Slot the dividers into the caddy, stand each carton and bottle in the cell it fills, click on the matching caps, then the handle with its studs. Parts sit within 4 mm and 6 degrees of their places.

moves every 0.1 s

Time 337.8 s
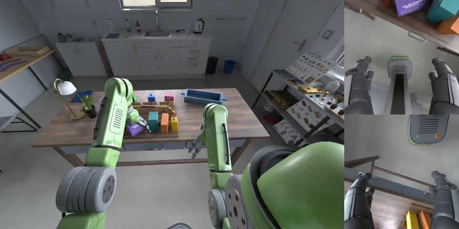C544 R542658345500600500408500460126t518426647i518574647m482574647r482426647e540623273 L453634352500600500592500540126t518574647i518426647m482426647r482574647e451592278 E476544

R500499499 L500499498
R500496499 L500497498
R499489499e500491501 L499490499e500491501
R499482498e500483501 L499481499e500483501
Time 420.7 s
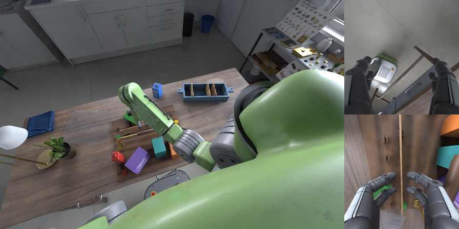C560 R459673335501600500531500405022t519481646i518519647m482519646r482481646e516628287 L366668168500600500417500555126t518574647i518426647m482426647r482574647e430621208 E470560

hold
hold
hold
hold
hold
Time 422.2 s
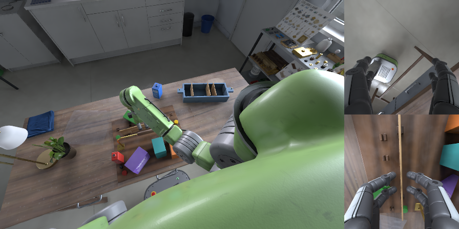C560 R459679335500600500530500405022t519481646i518519647m482519646r482481646e517631287 L366668168500600500417500555126t518574647i518426647m482426647r482574647e430621208 E470560

R502508500
hold
hold
Rt500502500i500497500m500498500r500502500
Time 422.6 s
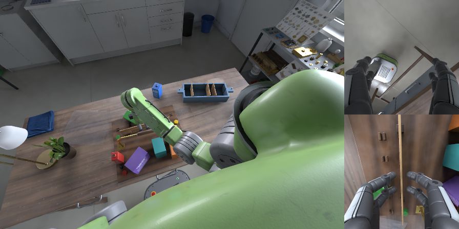C560 R459681335500600500530500405022t519481646i518519647m482519646r482481646e517632287 L366668168500600500417500555126t518574647i518426647m482426647r482574647e430621207 E470560

Rt500504500i500495500m500496500r500504500
R501500500t500504500i500495500m500496500
Rt500504500i500494499m500496500r500504500
Rt500504500i500494499m500496500r500504500
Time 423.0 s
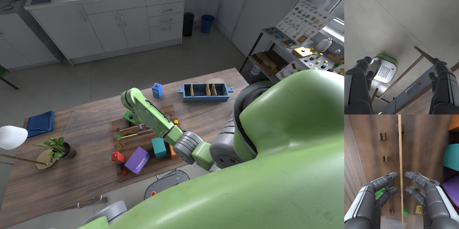C560 R459681335500600500530500405010t519486646i518512646m482514646r482485646e517632287 L366668168500600500417500555126t518574647i518426647m482426647r482574647e430621208 E470560

Rt500504500i500495500m500496500r500504500
Rt500504500i500496500m500496500r500504500
Rt500504500i500496500m500496500r500504500
Rt500504500i500495500m500495500r500504500
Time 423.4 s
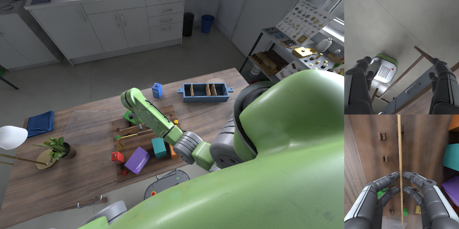C560 R459681335500600500530500405002t519491647i518508647m482509646r482490646e517632287 L366668168500600500417500555126t518574647i518426647m482426647r482574647e430621207 E470560

Rt500499500i500501500m500495500r500504500
Rt500501500i500498500m500499500r500501500
Rt500513494i500482491m500484492r500516492
Rt500525486i500467479m500469480r500531480
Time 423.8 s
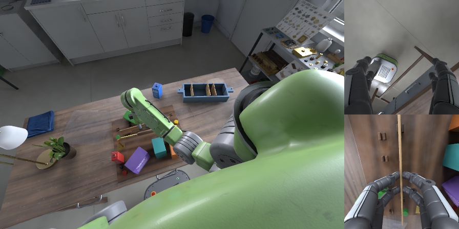C560 R459681335500600500530500405000t519492646i518507647m482507646r482492646e517632287 L366668168500600500417500555126t518574647i518426647m482426647r482574647e430621207 E470560

Rt500531479i500458467m500460468r500540469
Rt500530480i500459468m500461470r500539471
R501496500t500529481
R501491500
R502485500r500538472
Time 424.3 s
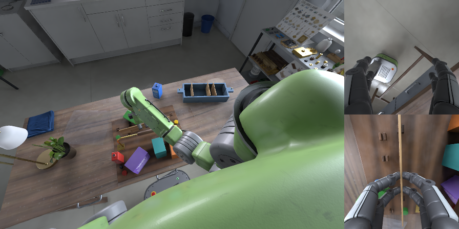C560 R459680335500600500530500405000t519493646i518506646m482506645r482493645e517631287 L366668168500600500417500555126t518574647i518426647m482426647r482574647e430621207 E470560

R502479500
R501477499
R501479499
R501488500
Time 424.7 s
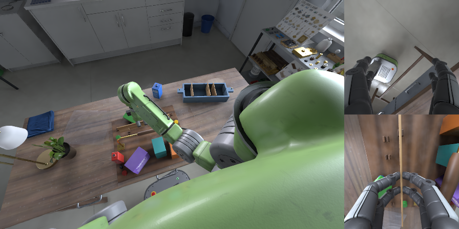C560 R459671335500600500530500405000t519493646i518506646m482506645r482493645e516627287 L366668168500600500417500555126t518574647i518426647m482426647r482574647e430621207 E470560

hold
hold
hold
R512494507500501500500
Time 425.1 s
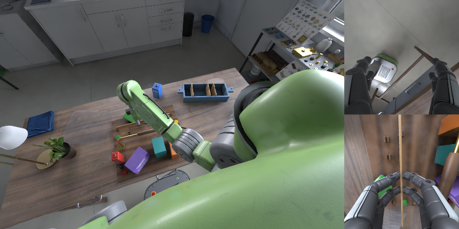C560 R459670335500600500530500405000t519493646i518506646m482506645r482493645e516627287 L366668168500600500417500555126t518574647i518426647m482426647r482574647e430621207 E470560

R524489515500502500500
R534485522500503500500
R539484526500503500500
R542483529500503500500
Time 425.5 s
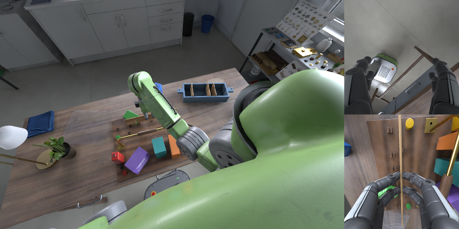C560 R471664344500600500527500404000t519493646i518506646m482506645r482493645e520624289 L366668168500600500417500555126t518574647i518426647m482426647r482574647e430621208 E470560

R543484530500503499500
R544486530500504499500
R544488531501504499500
R544490531501503499500
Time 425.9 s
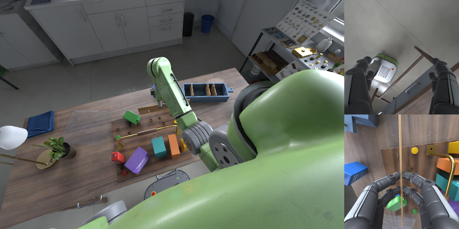C560 R490659357500600500521500402000t519493646i518506646m482506645r482493645e525619293 L366668168500600500417500555126t518574647i518426647m482426647r482574647e430621207 E470560

R544491531500503499500
R544492531500504499500
R544493531501504499500
R545496531501504499500
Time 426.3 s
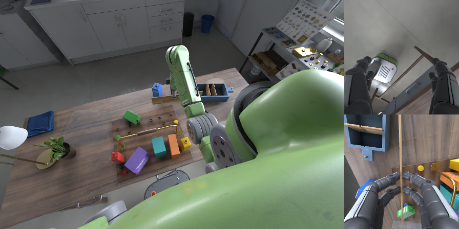C560 R509655371500600499516499401000t519493646i518506646m482506645r482493645e528615300 L366668168500600500417500555126t518574647i518426647m482426647r482574647e430621207 E470560

R545498530501503499500
R544499530501503499500e511492522 Le500501500
R544501531501504499500
R544502531501504499500
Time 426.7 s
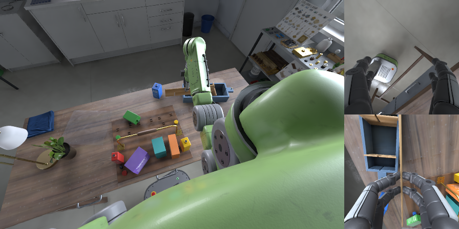C560 R528655384501600499511499401000t519493646i518506646m482506645r482493645e533612310 L366668168500600500417500555126t518574647i518426647m482426647r482574647e430622207 E470560

R544504531501504499500
R544506530501503499500
R542507529501503499500
R538507526502503500500
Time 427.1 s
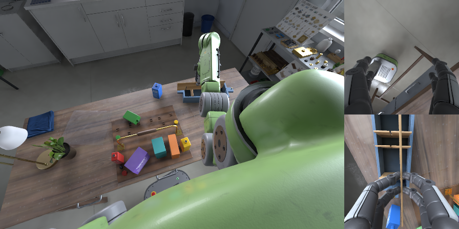C560 R546658397502600499506498400000t519493646i518506646m482506645r482493645e540609322 L366668167500600500417500555126t518574647i518426647m482426647r482574647e430621207 E470560

R532508522502503500500
R522509516
R513510510501501499500
R506507504
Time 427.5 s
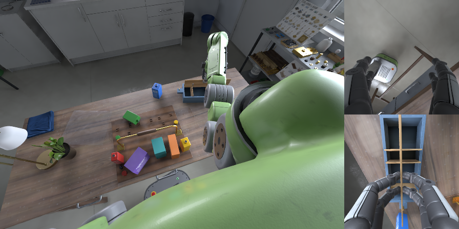C560 R557662404502600499503499400000t519493646i518506646m482506645r482493645e545608329 L366668167500600500417500555126t518574647i518426647m482426647r482574647e429621207 E470560

hold
hold
hold
R500499499
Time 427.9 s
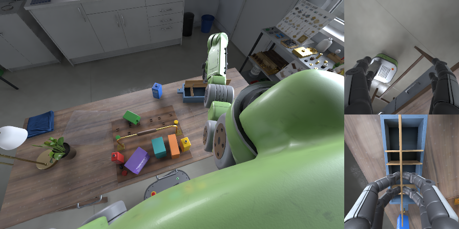C560 R557663405502600500503500400000t519493646i518506646m482506645r482493645e545609329 L366668167500600500417500555126t518574647i518426647m482426647r482574647e430621207 E470560

hold
R500499499
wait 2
R499501498500501501500
R498504497499501501500
